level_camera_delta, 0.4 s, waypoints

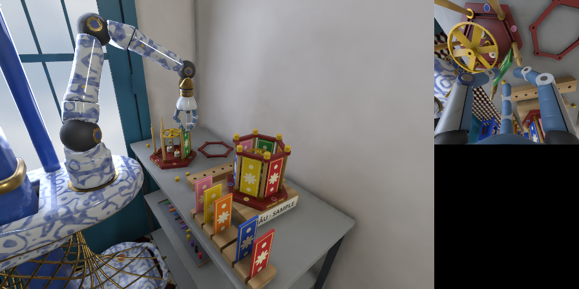R -133 368 885, -5 100 2, 97 5 -25, 28, tips 0 -22 147, 19 11 147, -19 11 147. Base. Camera 542, 1 46 89, 100 -2 0

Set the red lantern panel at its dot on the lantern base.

R514453460499505499495t500501500i499499500m501499500 B500500500
